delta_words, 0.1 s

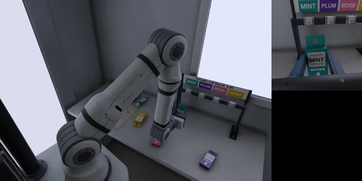R 212 623 684, 59 24 77, 80 -7 -59, 45. Base. Camera 1594, -2 57 82, 100 4 0

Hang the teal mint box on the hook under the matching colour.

R right 1 up 5 away 23 tipaway 8 ccw 2 tipright 3 close 3 B500500500
